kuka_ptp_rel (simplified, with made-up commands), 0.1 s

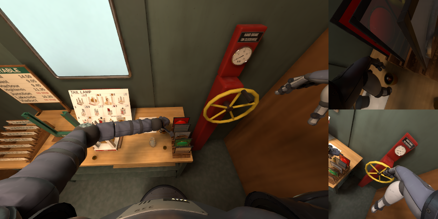R joints -20 77 70 132 93 -104 30, 330 -400 532, 0 0 -100, 100 0 0, 96, tips 15 -12 123, 21 106 124, 4 106 125, -13 107 122, -28 104 102. L joints 56 15 -98 75 24 -45 51, 550 -20 61, 8 11 -99, -81 59 0, 59, tips 15 -10 124, 24 -84 125, 6 -84 125, -10 -40 66, -21 -39 60. Torso joints 882. Base. Camera 127 -3 769, 65 -3 -76, -5 -100 0

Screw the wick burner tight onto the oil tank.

R: PTP_REL {A1 0.01, A2 0.06, A3 0.00, A4 0.03, A5 0.03, A6 0.01, A7 0.08}
L: PTP_REL {A1 -0.51, A2 -0.22, A3 -0.02, A4 -0.88, A5 -0.41, A6 0.67, A7 0.01}
L: GRIP(59.7)
